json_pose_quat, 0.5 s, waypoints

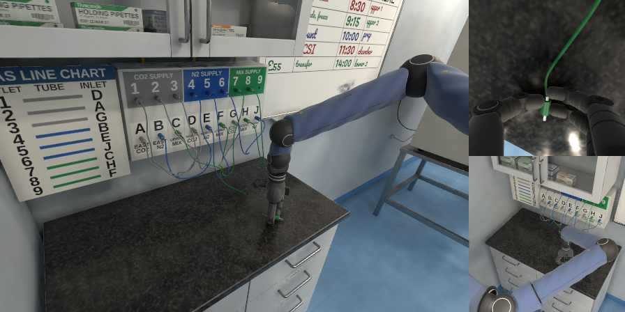R 735 -314 4, -6 -3 -100, 44 -90 0, 5, tips 0 -16 157, 15 8 160, -15 14 159. Base. Camera 367 320 644, 60 -64 -47, -70 -71 7
{"arm": {"position": [0.735, -0.314, 0.004], "rotation": [0.006, 0.974, 0.226, -0.030], "gripper": 0.005, "thumb": [0.000, -0.016, 0.157], "index": [0.015, 0.008, 0.160], "middle": [-0.015, 0.014, 0.159]}, "base": [0.000, 0.000, 0.000]}

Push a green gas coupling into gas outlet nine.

{"arm": {"position": [0.732, -0.311, 0.067], "rotation": [-0.053, 0.993, 0.101, -0.022], "gripper": 0.000, "thumb": [0.000, -0.004, 0.151], "index": [0.015, -0.004, 0.153], "middle": [-0.015, 0.003, 0.154]}}
